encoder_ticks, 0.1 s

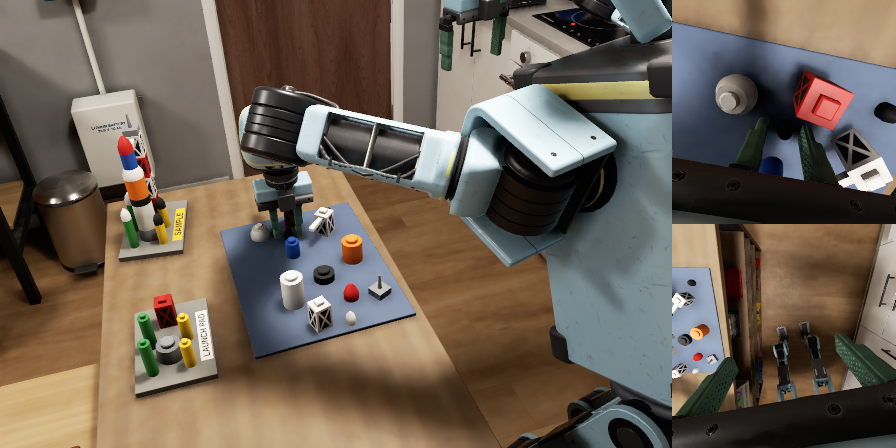R joints 121 8 -68 87 100 -114 83, 432 2 344, 0 0 -100, 0 -100 0, 110. L joints -55 137 44 81 108 -58 12, 547 368 28, 0 1 -100, -28 -96 -1, 35. Torso joints 460. Base. Camera -395 772 768, 71 -39 -58, -52 -85 -6
3420,2140,1279,3039,3190,751,2996,110,1417,3607,2548,2968,3280,1391,2186,35,460,0,0,2048

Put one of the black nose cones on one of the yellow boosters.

3420,2140,1279,3039,3190,751,2996,110,1410,3609,2548,2965,3279,1398,2187,35,460,0,0,2048
